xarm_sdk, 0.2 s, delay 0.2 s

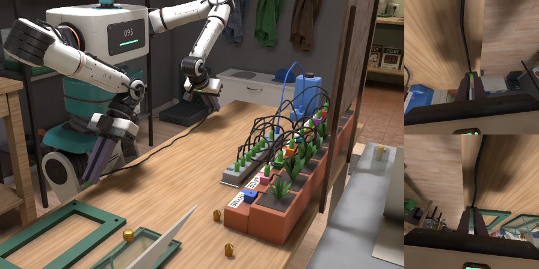R 302 -404 904, -5 -66 -75, 99 -11 3, 11. L 348 267 904, 5 67 -74, -100 2 -5, 12. Base. Camera 943 -1114 1412, -39 84 -38, 90 43 2
right.set_servo_cartesian([301.8, -404.2, 904.0, 177.3, 41.6, 82.1])
right.set_gripper_position(76)
left.set_servo_cartesian([347.9, 267.2, 903.5, -175.9, 41.8, -88.4])
left.set_gripper_position(78)
base.move(0.0, 0.0, 0.0)

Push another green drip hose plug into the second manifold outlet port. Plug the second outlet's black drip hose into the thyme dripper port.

right.set_servo_cartesian([319.6, -398.7, 978.2, 170.9, 31.1, 71.5])
right.set_gripper_position(1)
left.set_servo_cartesian([359.9, 252.2, 977.4, -168.0, 31.6, -75.0])
left.set_gripper_position(1)
